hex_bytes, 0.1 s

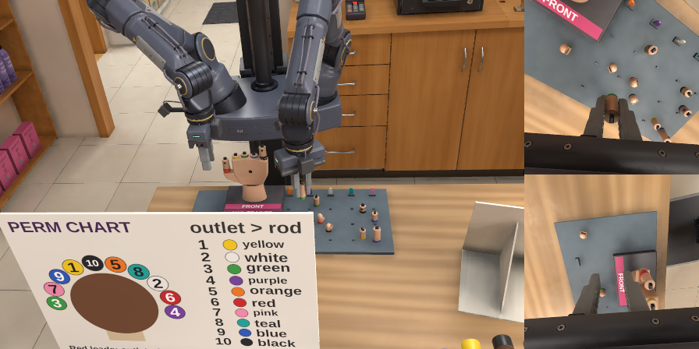R -204 746 1123, 0 100 0, 12 0 99, 29. L 24 804 1052, 1 100 0, 93 -1 36, 15. Camera 1737, -5 58 81, 100 9 0

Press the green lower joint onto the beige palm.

90478689280F7F581ABBF8967707618197F9A80FF7
